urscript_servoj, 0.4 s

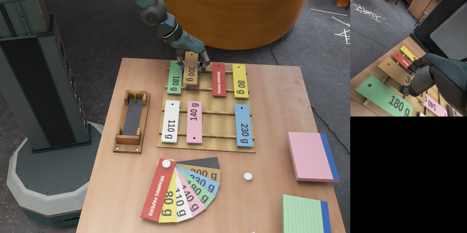R joints -75 67 95 -19 0, 194 570 887, 0 0 -100, 26 97 0, 39, tips 15 20 124, 21 73 125, 4 73 125. Torso joints 840. Base. Camera 973 350 1583, -63 14 -76, 20 98 1
servoj([-1.3135, 1.1691, 1.6616, -0.3375, 0.0081])
rq_move(152)
set_thumb([0.015, 0.020, 0.124])
set_index([0.021, 0.073, 0.125])
set_middle([0.004, 0.073, 0.125])
set_torso([0.840])
set_base([0.000, 0.000, 0.0000])

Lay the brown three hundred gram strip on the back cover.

servoj([-1.3819, 1.0388, 2.0136, -0.5566, -0.0098])
rq_move(192)
set_thumb([0.016, 0.036, 0.121])
set_index([0.021, 0.062, 0.123])
set_middle([0.005, 0.067, 0.124])
set_base([0.000, 0.000, 0.0005])
